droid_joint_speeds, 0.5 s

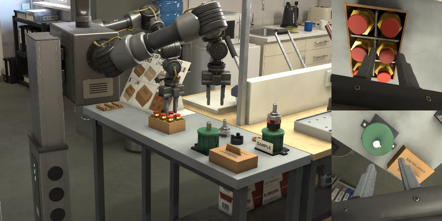R joints 123 40 -123 115 -70 18 100, 481 -303 210, 0 0 -100, 88 -48 0, 41. L joints 105 2 -120 104 -58 8 109, 458 44 80, -1 1 -100, 99 14 -1, 36. Torso joints 777. Base. Camera -532 -1959 754, 42 86 -29, 90 -43 1

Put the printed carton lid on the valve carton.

[-0.08, 0.22, -0.16, -0.11, 0.03, -0.14, -0.88, 0.77, 0.23, 0.41, 0.00, 0.47, -0.03, -0.02, 0.01, 0.59, -0.001, 0.000, 0.000, 0.000]
